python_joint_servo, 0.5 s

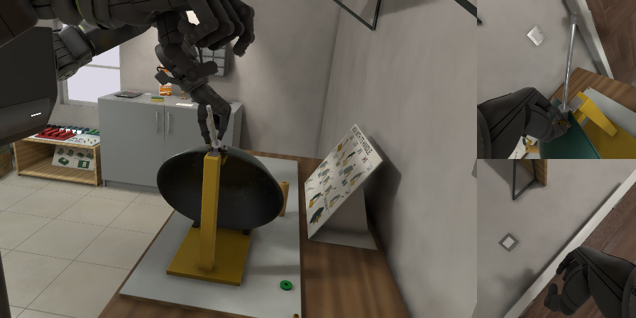R joints 73 59 -42 114 40 -69 45, 601 -282 508, 64 0 -77, 77 0 64, 10, tips 14 23 90, 14 56 92, 5 36 62, -9 34 55, -18 33 50. L joints 128 36 -126 119 73 -54 81, 510 99 317, 0 0 -100, -99 14 0, 1, tips 13 -30 105, 13 -49 105, 5 -38 52, -9 -36 47, -18 -35 43. Torso joints 787. Base. Camera 661 -631 538, -12 94 -33, 99 15 8
right.servo_j([1.275, 1.038, -0.726, 1.981, 0.698, -1.197, 0.779])
right.gripper.move(0.010)
right.move_thumb(0.014, 0.023, 0.090)
right.move_index(0.014, 0.056, 0.092)
right.move_middle(0.005, 0.036, 0.062)
right.move_ring(-0.009, 0.034, 0.055)
right.move_little(-0.018, 0.033, 0.050)
left.servo_j([2.239, 0.621, -2.196, 2.069, 1.272, -0.949, 1.415])
left.gripper.move(0.001)
left.move_thumb(0.013, -0.030, 0.105)
left.move_index(0.013, -0.049, 0.105)
left.move_middle(0.005, -0.038, 0.052)
left.move_ring(-0.009, -0.036, 0.047)
left.move_little(-0.018, -0.035, 0.043)
torso.move(0.787)
base.move(0.000, 0.000, 0.000)

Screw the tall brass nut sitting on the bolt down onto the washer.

right.servo_j([1.274, 1.040, -0.725, 1.981, 0.700, -1.196, 0.779])
right.move_middle(0.005, 0.036, 0.061)
right.move_little(-0.018, 0.033, 0.049)
left.servo_j([2.237, 0.472, -2.173, 2.020, 1.339, -1.222, 1.857])
left.gripper.move(0.005)
left.move_thumb(0.013, -0.027, 0.105)
left.move_index(0.013, -0.051, 0.105)
left.move_ring(-0.009, -0.035, 0.048)
left.move_little(-0.018, -0.034, 0.043)
